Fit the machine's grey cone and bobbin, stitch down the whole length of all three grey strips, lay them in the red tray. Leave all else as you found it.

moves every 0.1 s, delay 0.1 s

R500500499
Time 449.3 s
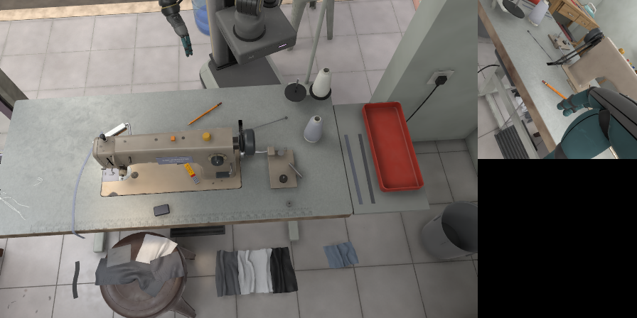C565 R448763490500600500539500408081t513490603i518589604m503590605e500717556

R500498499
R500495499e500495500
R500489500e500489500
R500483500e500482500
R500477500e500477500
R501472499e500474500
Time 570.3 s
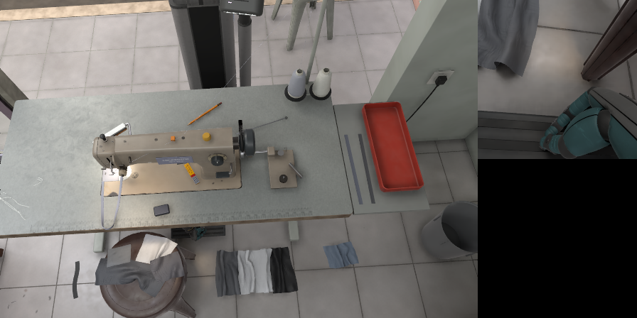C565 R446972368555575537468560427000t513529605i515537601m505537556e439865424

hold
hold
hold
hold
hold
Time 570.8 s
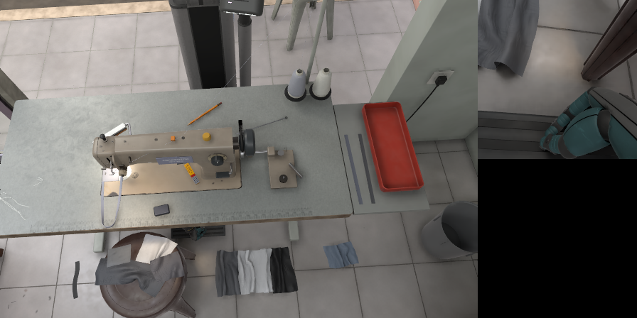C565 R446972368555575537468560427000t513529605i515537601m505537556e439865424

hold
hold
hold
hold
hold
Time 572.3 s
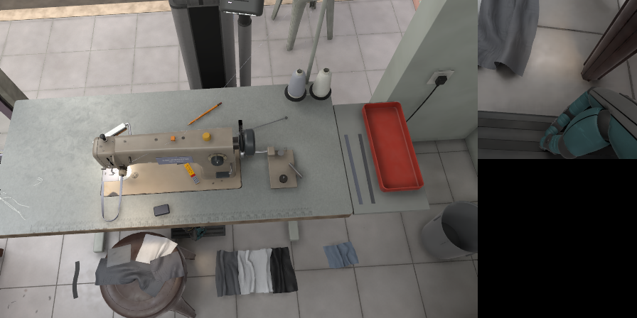C565 R446972368555575537468560427000t513529605i515537601m505537556e439865424

hold
hold
hold
hold
hold
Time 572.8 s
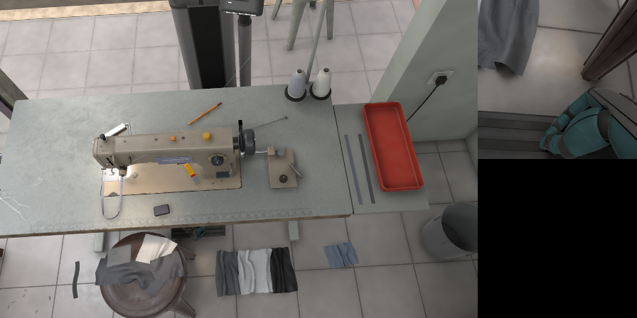C565 R446972368555575537468560427000t513529605i515537601m505537556e439865424

hold
hold
hold
hold
hold
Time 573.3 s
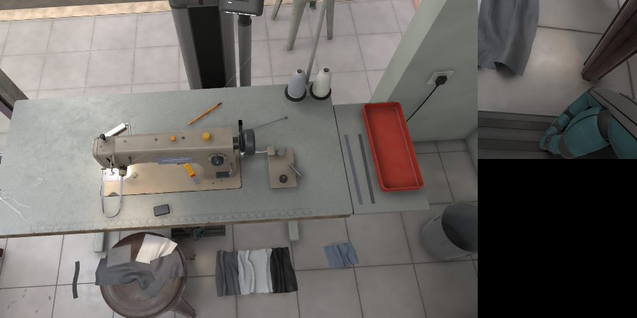C565 R446972368555575537468560427000t513529605i515537601m505537556e439865424

hold
hold
hold
hold
hold
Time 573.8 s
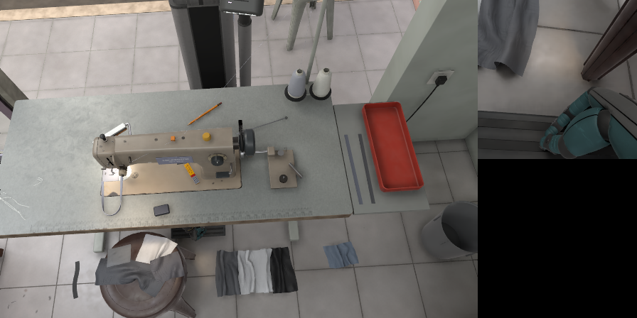C565 R446972368555575537468560427000t513529605i515537601m505537556e439865424

hold
hold
hold
hold
hold
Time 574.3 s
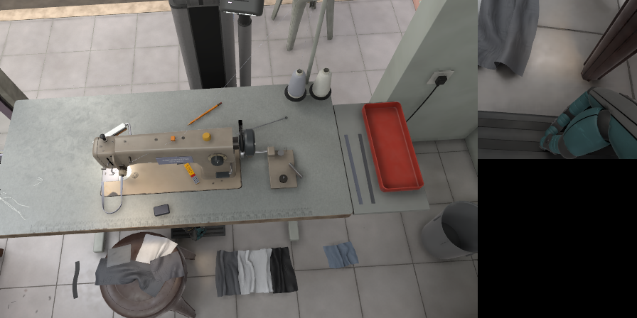C565 R446972368555575537468560427000t513529605i515537601m505537556e439865424

hold
hold
hold
hold
hold
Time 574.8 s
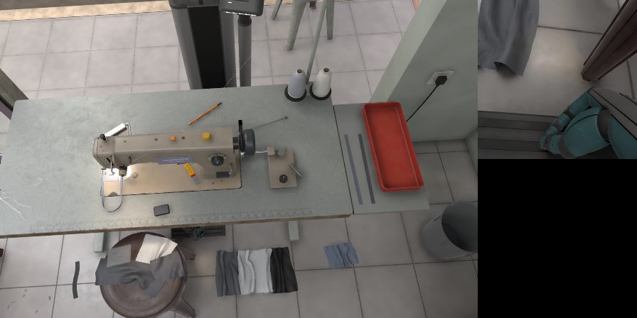C565 R446972368555575537468560427000t513529605i515537601m505537556e439865424

hold
hold
hold
hold
hold
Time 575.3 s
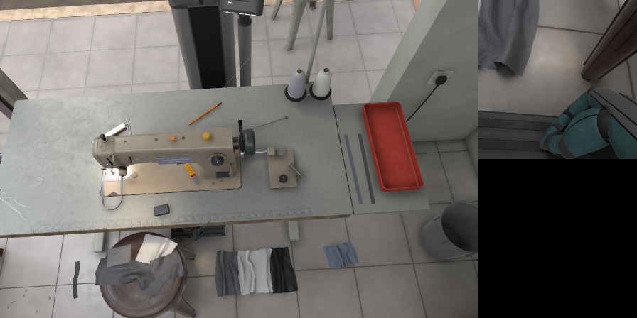C565 R446972368555575537468560427000t513529605i515537601m505537556e439865424

hold
hold
hold
hold
hold
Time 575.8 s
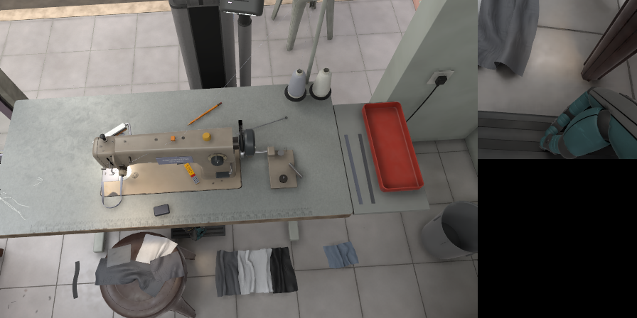C565 R446972368555575537468560427000t513529605i515537601m505537556e439865424

hold
hold
hold
hold
hold
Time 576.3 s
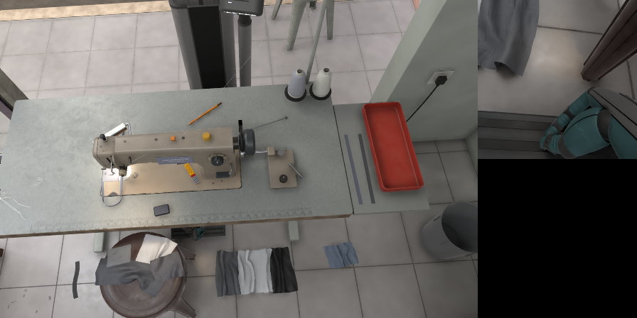C565 R446972368555575537468560427000t513529605i515537601m505537556e439865424

hold
hold
hold
hold
hold
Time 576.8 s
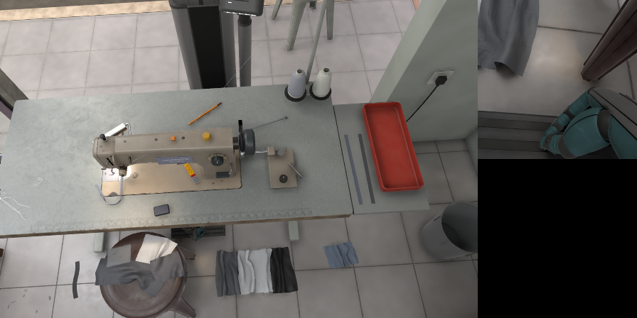C565 R446972368555575537468560427000t513529605i515537601m505537556e439865424

hold
hold
hold
hold
hold
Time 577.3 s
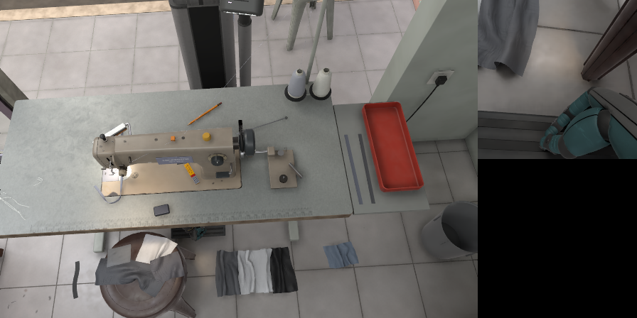C565 R446972368555575537468560427000t513529605i515537601m505537556e439865424

hold
hold
hold
hold
hold
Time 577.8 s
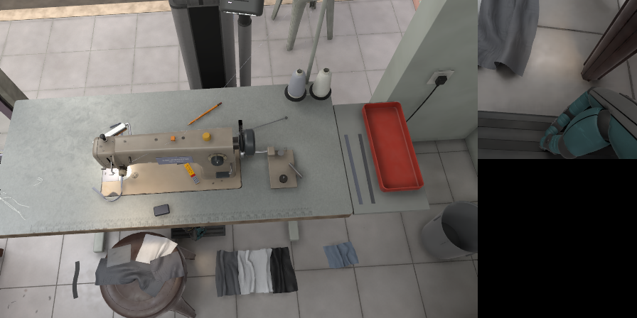C565 R446972368555575537468560427000t513529605i515537601m505537556e439865424

hold
hold
hold
hold
hold
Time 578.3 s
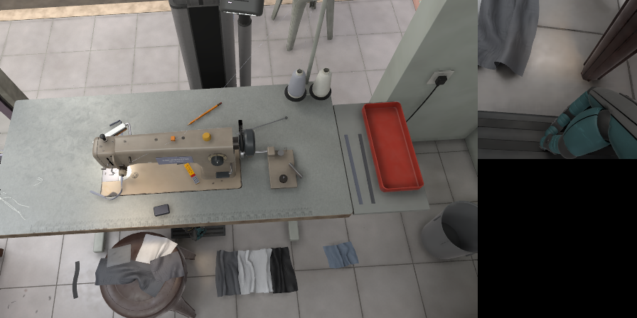C565 R446972368555575537468560427000t513529605i515537601m505537556e439865424

hold
hold
hold
hold
hold
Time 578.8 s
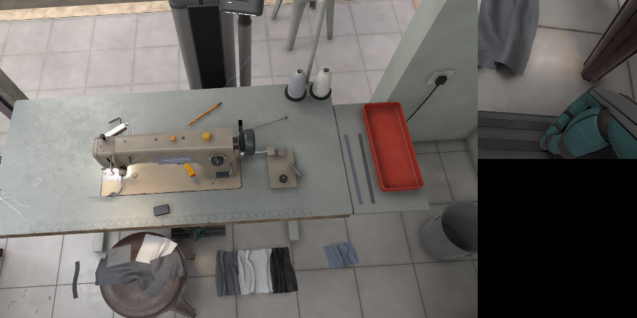C565 R446972368555575537468560427000t513529605i515537601m505537556e439865424

hold
hold
hold
hold
hold
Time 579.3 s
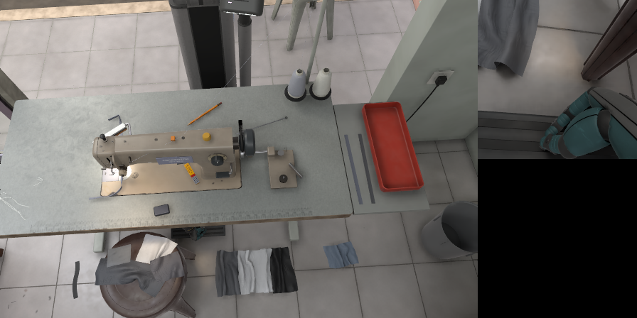C565 R446972368555575537468560427000t513529605i515537601m505537556e439865424

hold
hold
hold
hold
hold
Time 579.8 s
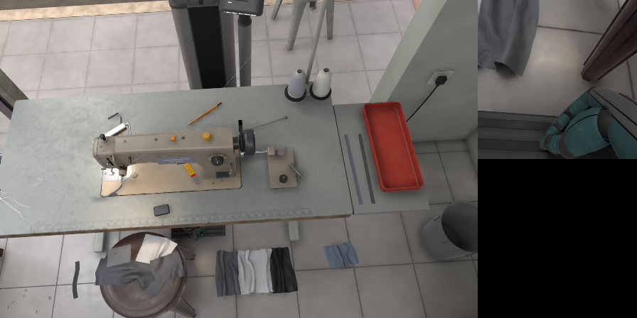C565 R446972368555575537468560427000t513529605i515537601m505537556e439865424

hold
hold
hold
hold
hold
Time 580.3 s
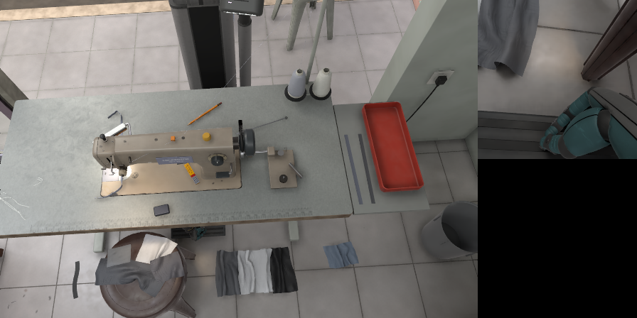C565 R446972368555575537468560427000t513529605i515537601m505537556e439865424

hold
hold
hold
hold
hold
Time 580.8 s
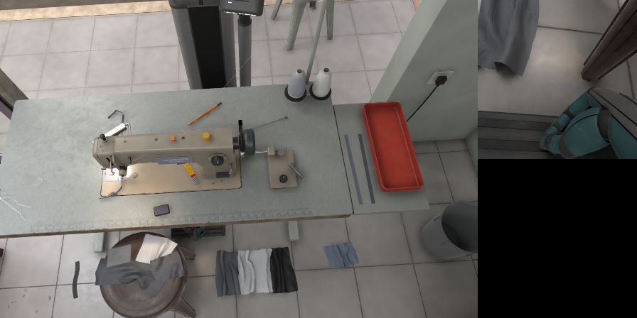C565 R446972368555575537468560427000t513529605i515537601m505537556e439865424

hold
hold
hold
hold
hold
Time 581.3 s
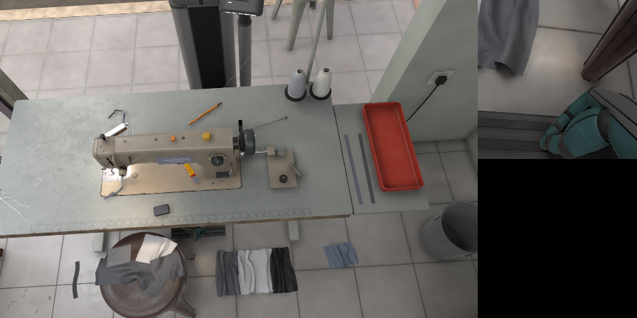C565 R446972368555575537468560427000t513529605i515537601m505537556e439865424

hold
hold
hold
hold
hold
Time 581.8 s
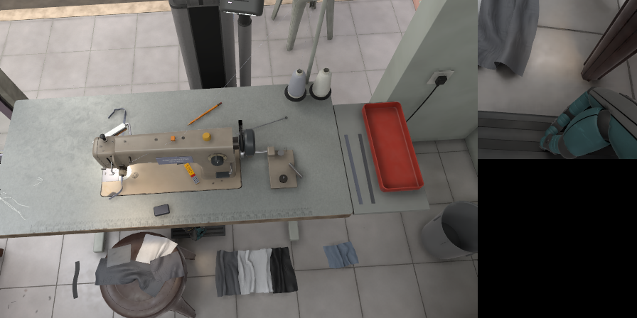C565 R446972368555575537468560427000t513529605i515537601m505537556e439865424

hold
hold
hold
hold
hold
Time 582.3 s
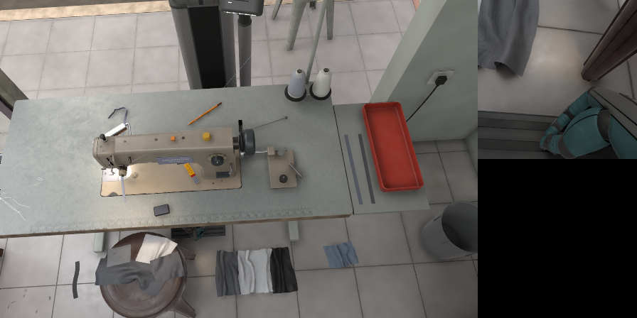C565 R446972368555575537468560427000t513529605i515537601m505537556e439865424

hold
hold
hold
hold
hold
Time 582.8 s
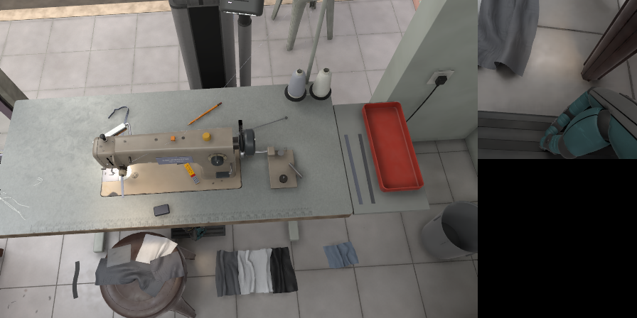C565 R446972368555575537468560427000t513529605i515537601m505537556e439865424

hold
hold
hold
hold
hold
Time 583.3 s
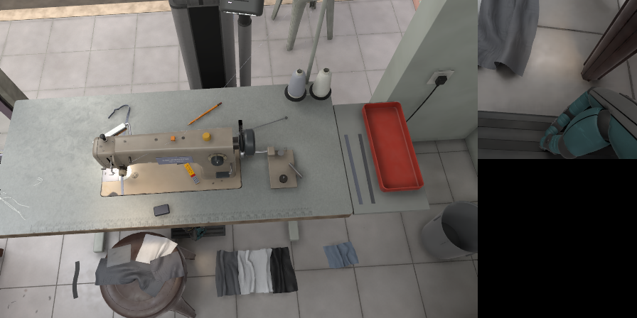C565 R446972368555575537468560427000t513529605i515537601m505537556e439865424

hold
hold
hold
hold
hold
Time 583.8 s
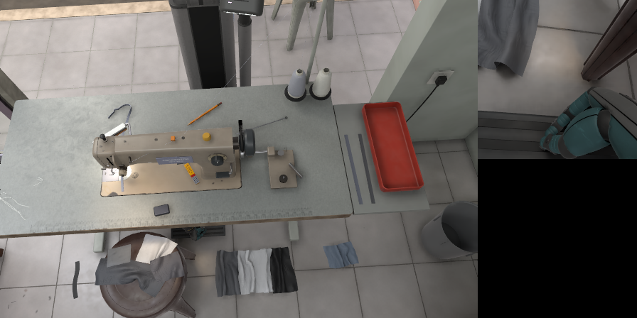C565 R446972368555575537468560427000t513529605i515537601m505537556e439865424

hold
hold
hold
hold
hold
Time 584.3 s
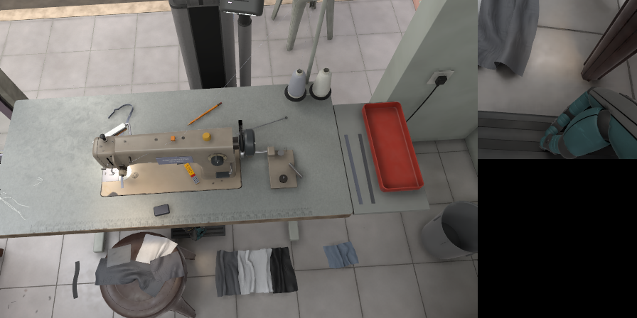C565 R446972368555575537468560427000t513529605i515537601m505537556e439865424

hold
hold
hold
hold
hold
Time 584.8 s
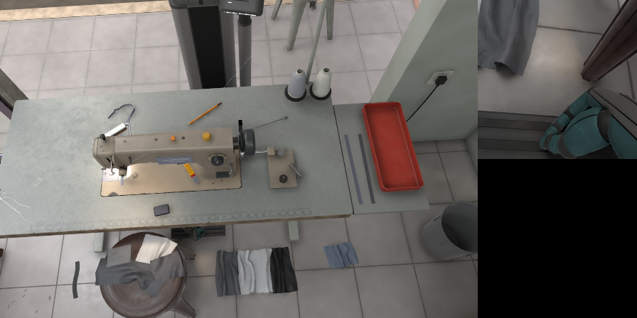C565 R446972368555575537468560427000t513529605i515537601m505537556e439865424

hold
hold
hold
hold
hold
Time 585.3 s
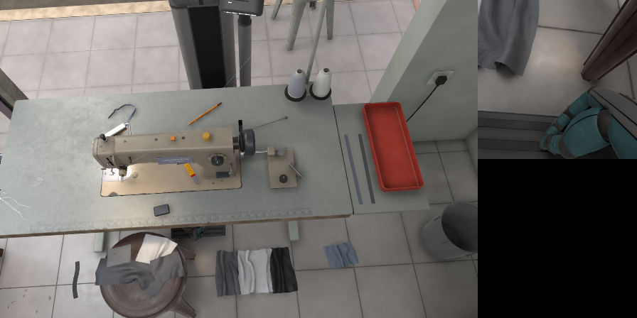C565 R446972368555575537468560427000t513529605i515537601m505537556e439865424

hold
hold
hold
hold
hold
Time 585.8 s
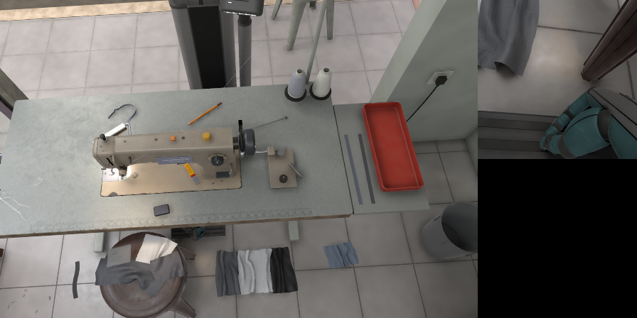C565 R446972368555575537468560427000t513529605i515537601m505537556e439865424

hold
hold
hold
hold
hold
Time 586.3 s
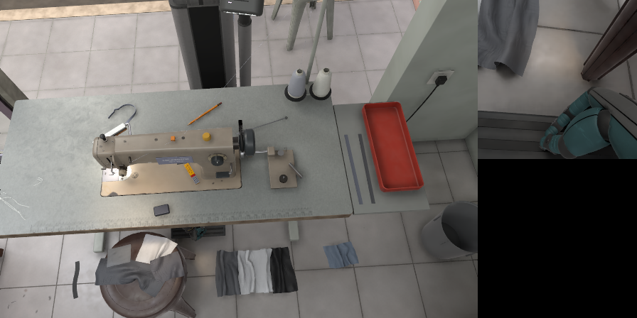C565 R446972368555575537468560427000t513529605i515537601m505537556e439865424

hold
hold
hold
hold
hold
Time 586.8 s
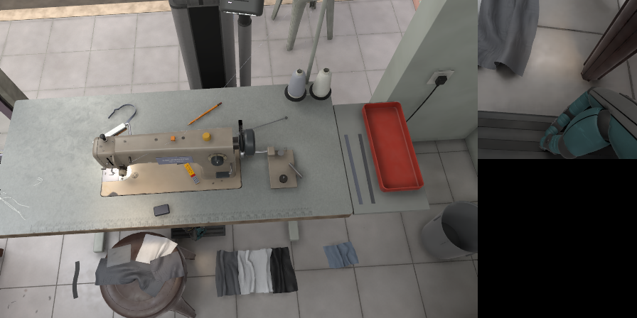C565 R446972368555575537468560427000t513529605i515537601m505537556e439865424

hold
hold
hold
hold
hold
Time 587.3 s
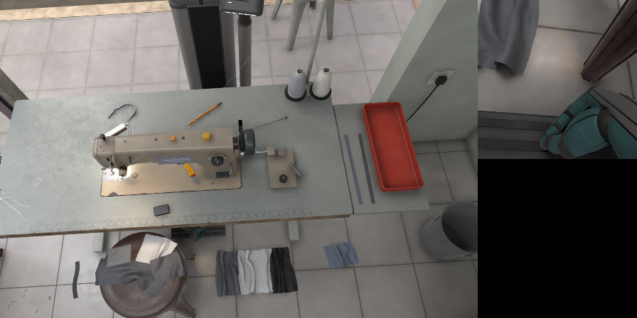C565 R446972368555575537468560427000t513529605i515537601m505537556e439865424

hold
hold
hold
hold
hold
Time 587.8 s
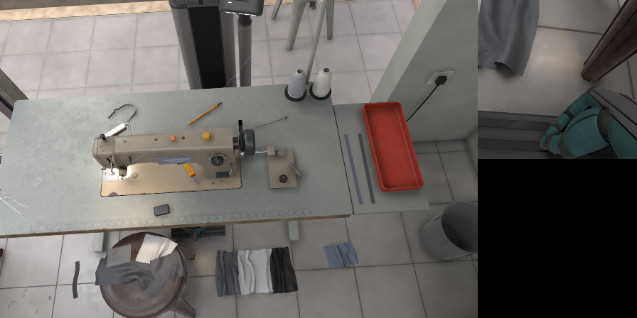C565 R446972368555575537468560427000t513529605i515537601m505537556e439865424

R502506504m500501499
R502496504t500508498i499506503m500501500
R502483504t500501499i498512504m500500502
R500465505499500500500t500495499i498518504m500499506
R496451505498500498500t500493500i498519504m500499507
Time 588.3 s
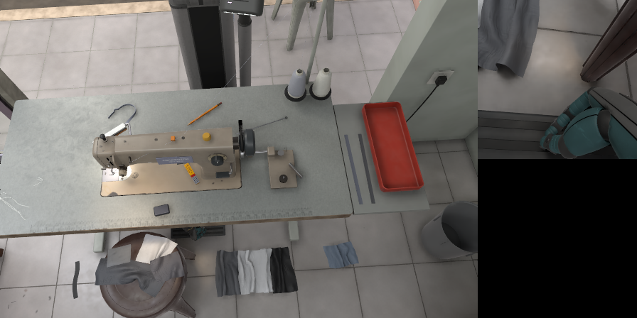C565 R446970369555575537468560427000t513529605i515538601m505537556e438862424

R485442504494500495500t500493500i498520503
R474439504491499492500i499510501m500500502
R465441506488499490500i499502500
R461443506486499488500e452473543
R459445507485499487500
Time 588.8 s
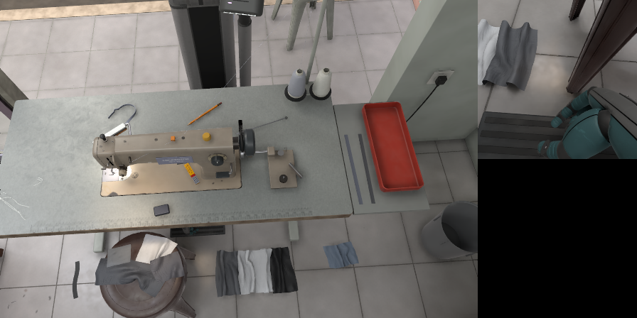C565 R438945371561574529473553420013t513522605i513558605m505536562e422838433

R458445507485498487500
R459445507485498487500
R459445506484499487500
R459446506484499487500
R458447507485499487500
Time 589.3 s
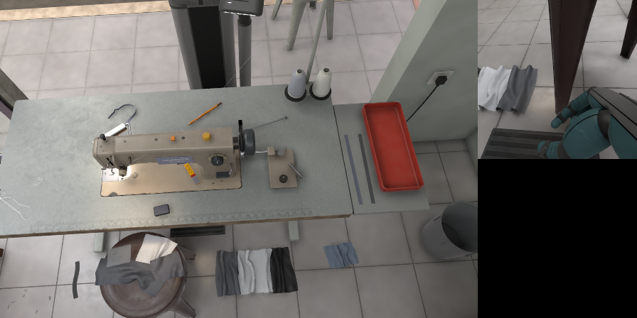C565 R422923373573567515483540410012t513522605i513557605m506536562e410834448

R457448510486499488500
R457450514487500488500t500498500i500501500
R456455522489501490500
R456461530492503492500t500499500
R456469539495504494500
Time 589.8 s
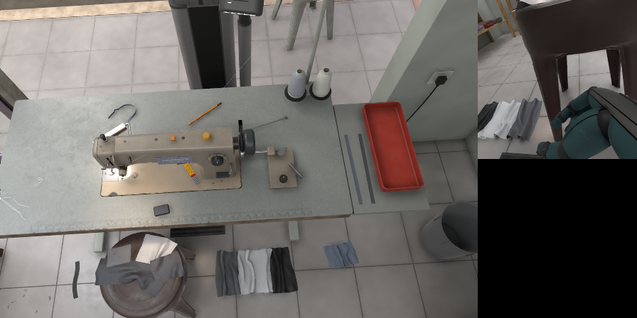C565 R404901378583556503488522403014t513521605i513558605m506536562e404834461

R458476546499506496500
R460485552502506498500
R463490556504507500500
R464494558505507501500
R464495559506508502500
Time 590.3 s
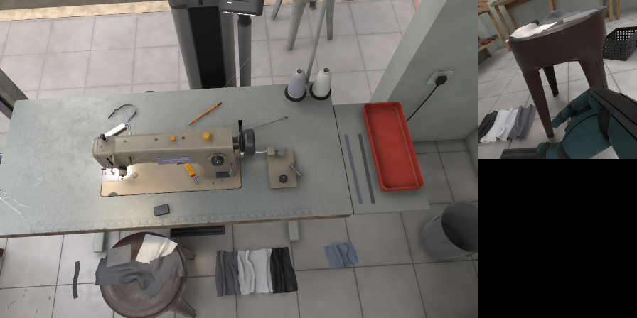C565 R387891397585552494481521404014t513521605i513558605m506536562e402830474

R464495558506507502500
R465495557506507502500
R466495556506507501500
R468496553506507501500
R474497543505506501500
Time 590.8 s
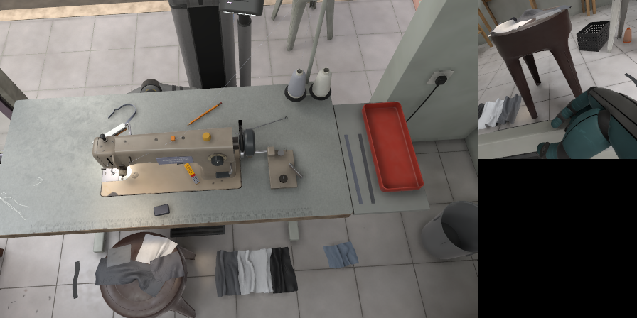C565 R371889422583555489470527409014t513521605i513558605m506536562e403827485

R481497532
R489498518502502501500
hold
hold
hold
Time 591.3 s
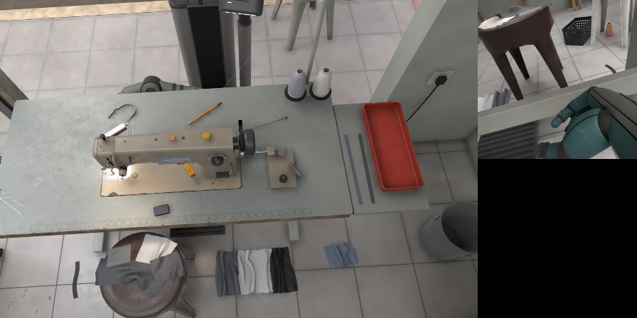C565 R363888435582556487464531412014t513521605i513558605m506536562e403828489

hold
B496500500
B485499500
B470498500
B455497500
B444497500
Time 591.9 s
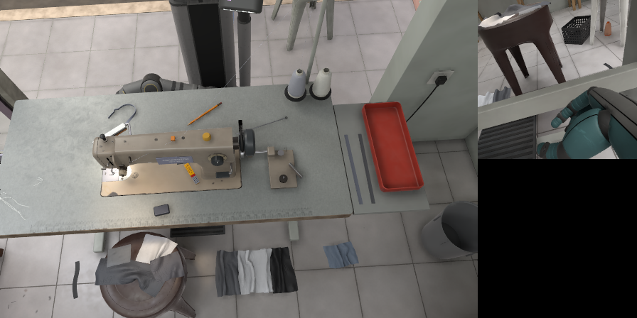C565 R363888440582556487464532412014t513521605i513558605m506536562e402828494

B439497500
B440497500
B448497500
B459497500
B475498500
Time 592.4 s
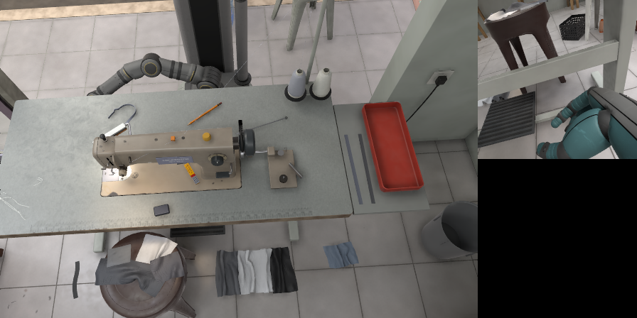C565 R360888468582556487464531412014t513521605i513558605m506536562e399828522

hold
hold
hold
hold
hold
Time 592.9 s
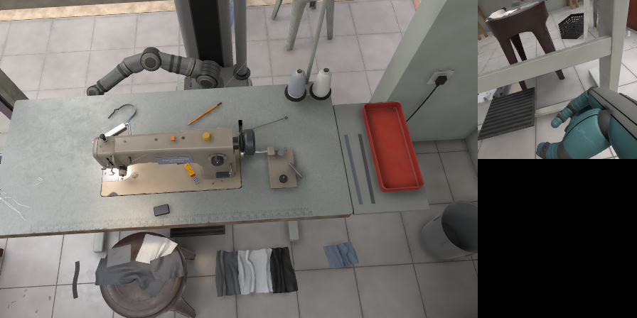C565 R359888474582556487464531412014t513521605i513558605m506536562e398828528

hold
R500496499e500496500
R500491499e500492500
R500485500e500485500
R500480500e500480500
R501474500e500474500
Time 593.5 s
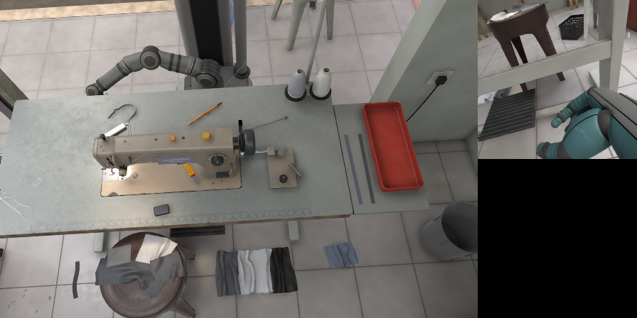C565 R359884474582556487464531412014t513521605i513558605m506536562e398825528

R501469499e501471500
R501468500e501471500
R500470500e501473500
R500474500e500475500
R500475499e500476500
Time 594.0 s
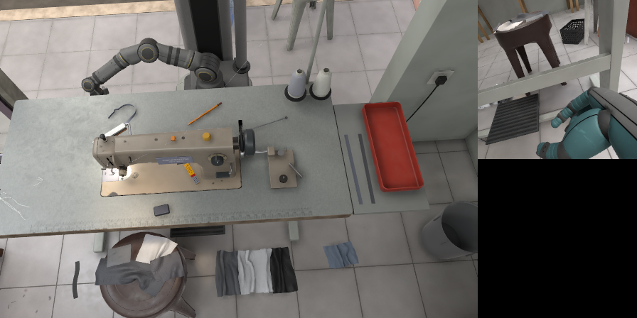C565 R359871474582556487464531412014t513521605i513558605m506536562e399812528

R500476499e500476500
R500475499e500475500
R500473500e500474500
R500474500e500474500
R500475500e500474500
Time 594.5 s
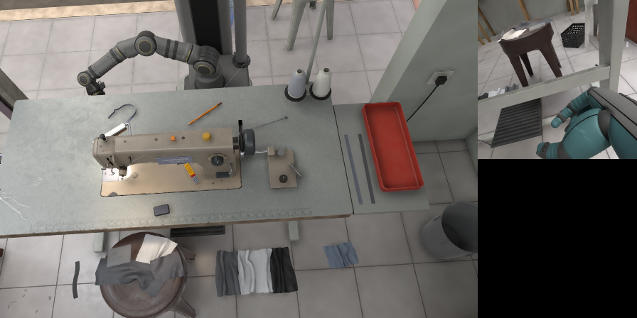C565 R359861474582556487464531412014t513521605i513558605m506536562e399803528

R500474499e500474500
R501473499e500473500
R501473499e500474500
R501475500e500475500
R500476500e500477500
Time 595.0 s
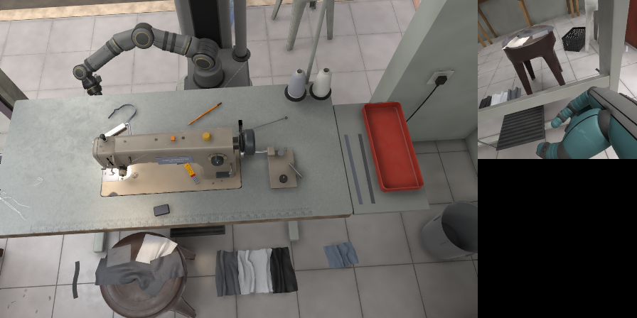C565 R359849474582556487464531412014t513521605i513558605m506536562e399790528

R500477500e500477500
R500476499e500477500
R500476499e500476500
R500475499e500475500
R500474500e500474500
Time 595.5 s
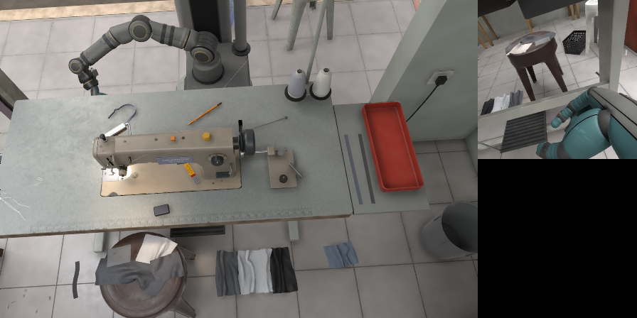C565 R359840474582556487464531412014t513521605i513558605m506536562e399782528

R500474500e500474500
R501474500e500474500
R501475499e500475500
R501479499e499477500
R500484499e499482500
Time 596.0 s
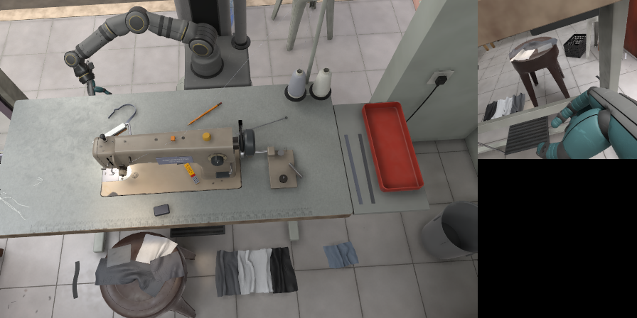C565 R359829474582556487464531412014t513521605i513558605m506536562e399771528

R500491500e499489500
hold
hold
hold
hold
R500496499e500497500
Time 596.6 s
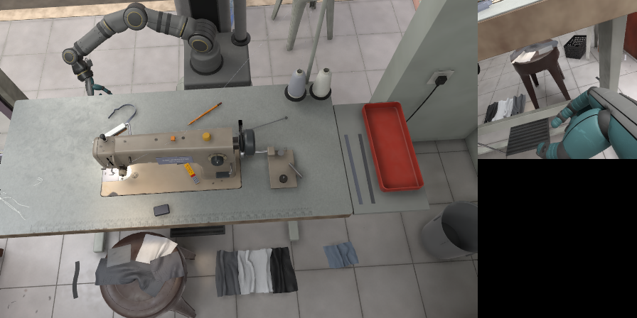C565 R359826474582556487464531412014t513521605i513558605m506536562e398766528

R500492499e500492500
R500486499e500486500
R501480499e500480500
R501475500e500476500
R501470500e501472500
